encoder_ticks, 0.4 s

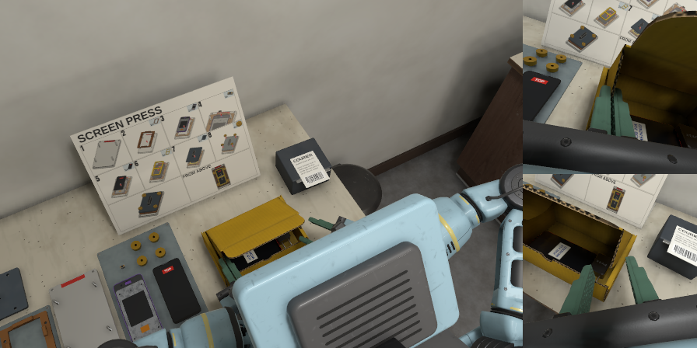R joints 149 44 -118 139 26 -62 76, 521 -105 123, 82 33 -47, 52 -79 34, 40. L joints 128 28 -112 131 6 -102 114, 552 104 92, 98 5 -21, 7 -100 5, 2. Torso joints 292. Base. Camera 125 203 1148, 49 -23 -84, -45 -89 -2
3746,2548,705,3634,2349,1341,2912,40,3503,2364,772,3534,2118,887,3351,2,292,0,0,2048

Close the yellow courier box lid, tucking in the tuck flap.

3822,2622,754,3539,2738,1515,2387,40,3504,2364,775,3533,2125,887,3349,0,291,0,0,2048
